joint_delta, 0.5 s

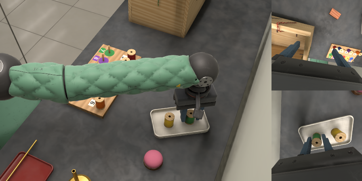R joints 79 10 -75 44 73 -91 89, 1052 -57 30, 0 0 -100, -83 -56 0, 35. L joints 76 39 -54 90 77 -116 45, 860 273 250, 0 0 -100, 0 -100 0, 110. Torso joints 533. Camera 1139 -622 833, -27 57 -78, 90 43 0

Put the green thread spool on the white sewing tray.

R519506486510521491507517 L500500500501500500501500
